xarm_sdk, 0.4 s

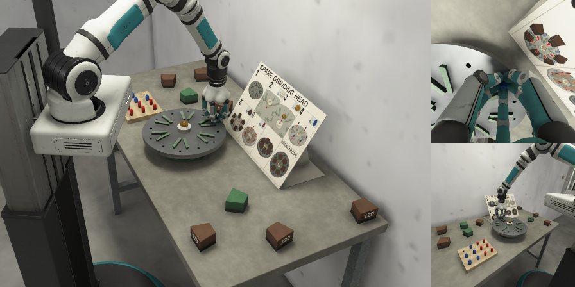R 420 444 92, 0 0 -100, 38 -93 0, 10, tips 0 -12 146, 13 -4 146, 8 11 147, -8 11 146, -12 -4 146. Base. Camera 475 -1098 1082, -3 81 -58, 100 5 2
arm.set_servo_cartesian([419.9, 444.0, 92.0, -179.9, -0.2, 22.3])
arm.set_gripper_position(54)
arm.move_thumb(0.0, -12.3, 146.5)
arm.move_index(12.6, -4.3, 146.2)
arm.move_middle(8.0, 11.0, 146.5)
arm.move_ring(-7.7, 10.6, 146.4)
arm.move_little(-11.8, -3.8, 146.0)
base.move(0.0, 0.0, 0.0)

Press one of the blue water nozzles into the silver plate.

arm.set_servo_cartesian([419.9, 443.7, 93.5, -179.8, -0.1, 22.2])
arm.set_gripper_position(67)
arm.move_thumb(0.0, -13.5, 146.5)
arm.move_index(13.7, -4.3, 146.2)
arm.move_middle(8.1, 12.2, 146.6)
arm.move_ring(-7.7, 11.2, 146.9)
arm.move_little(-12.9, -3.9, 146.1)
base.move(0.0, -0.1, 0.0)
